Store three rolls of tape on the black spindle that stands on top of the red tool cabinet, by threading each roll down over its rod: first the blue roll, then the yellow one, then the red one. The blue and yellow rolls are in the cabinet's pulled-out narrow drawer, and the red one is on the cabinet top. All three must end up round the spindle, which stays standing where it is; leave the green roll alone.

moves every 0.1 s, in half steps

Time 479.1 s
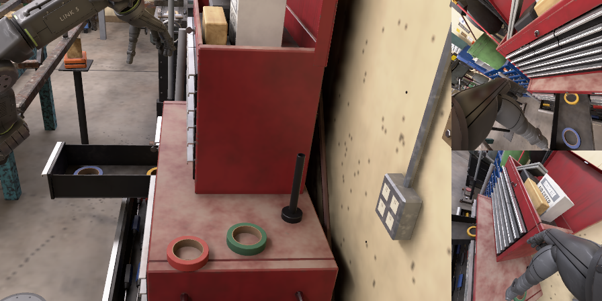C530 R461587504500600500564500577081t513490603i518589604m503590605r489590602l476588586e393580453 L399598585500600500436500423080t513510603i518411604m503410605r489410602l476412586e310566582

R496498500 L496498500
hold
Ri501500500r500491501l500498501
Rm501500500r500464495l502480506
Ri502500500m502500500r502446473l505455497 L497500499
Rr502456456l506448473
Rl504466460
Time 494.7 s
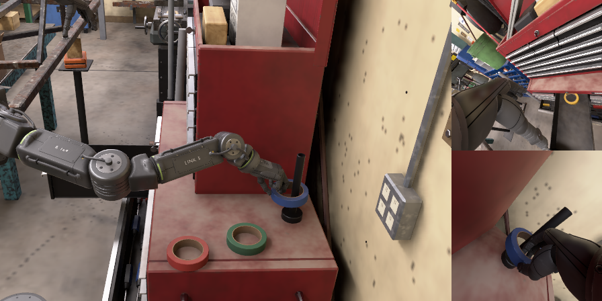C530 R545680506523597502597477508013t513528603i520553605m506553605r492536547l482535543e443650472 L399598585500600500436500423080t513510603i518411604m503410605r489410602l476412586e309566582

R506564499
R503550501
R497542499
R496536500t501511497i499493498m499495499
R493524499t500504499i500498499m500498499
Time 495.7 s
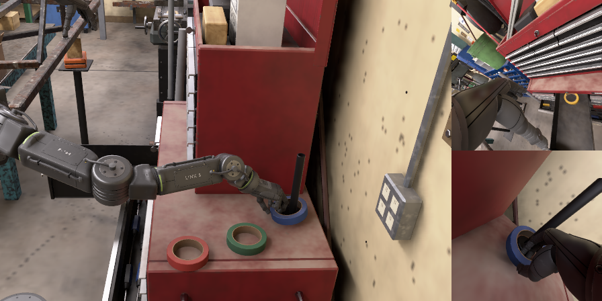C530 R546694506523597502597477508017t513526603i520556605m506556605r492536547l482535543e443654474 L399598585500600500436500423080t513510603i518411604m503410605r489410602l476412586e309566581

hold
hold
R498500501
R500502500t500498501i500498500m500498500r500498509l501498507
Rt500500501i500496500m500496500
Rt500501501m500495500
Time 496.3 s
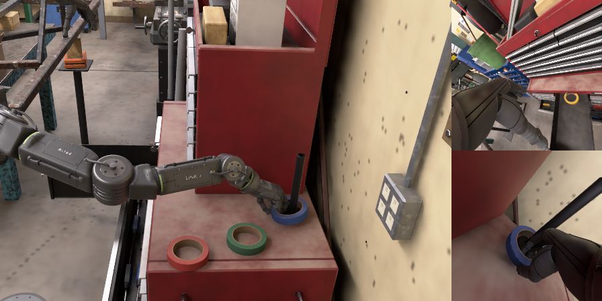C530 R546694506523597502597477508018t513525604i520555605m506555605r492534553l482533548e443655475 L399598585500600500436500423080t513510603i518411604m503410605r489410602l476412586e309566581

Rt500502501i500501500m499500500
Rt500503501
Rt500499500i500499500m500499500
Rt500506498i499495499m500495499r500500499l500500499
Rt501511496i499492498m500492497r500500497l500500498
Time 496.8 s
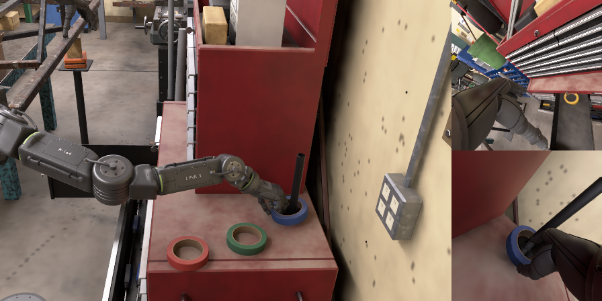C530 R546694506523597502597477508015t513527604i520554605m505554605r492534555l482533550e443655475 L399598585500600500436500423080t513510603i518411604m503410605r489410602l476412586e309566581

R496496500t501509497i499494499m500494498
R496490500t501510497m500494498l501500498
R496482500t501510497i499495499r500500498l501500498
R497476499t501511497i499493498m499493498r500500498
R500472500t501512496m499492497r500500498l500500498
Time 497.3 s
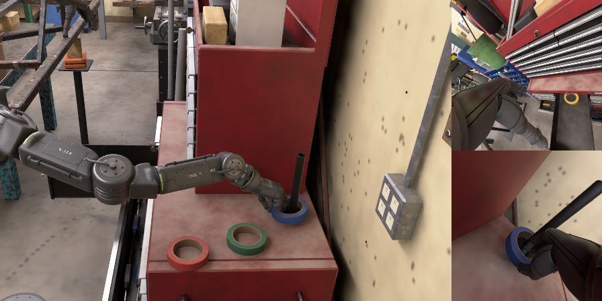C530 R546692506523597502597477508013t513528604i520553605m505553606r492534552l483533547e443654475 L399598585500600500436500423080t513510603i518411604m503410605r489410602l476412586e309566581

R500478500r500500498l500500498e504488507
Ri499493498r500500498
Rt501513496i499492498r499500498l500500498
Rt501514495i499491497m500492496r499500498
Rt501516495m500491496l500501499
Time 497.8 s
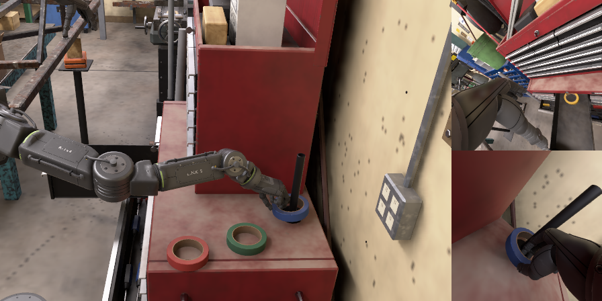C530 R547691506523597502597477508012t513528604i520553605m506552605r491534549l482533544e444653475 L399598585500600500436500423080t513510603i518411604m503410605r489410602l476412586e309565581

R496496500r500501499l500501499
Rr500501499
Rr500501499l500501499
R496494500
hold
hold
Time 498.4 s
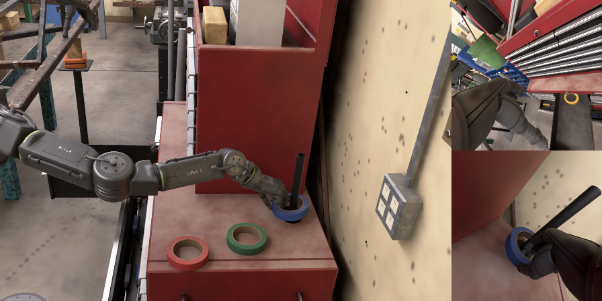C530 R547690506523597502597477508012t513528604i520552605m506552605r492535547l482535543e444652475 L399598585500600500436500423080t513510603i518411604m503410605r489410602l476412586e309565581

hold
Rt502516494r500501499
hold
hold
R499500498
R501504497
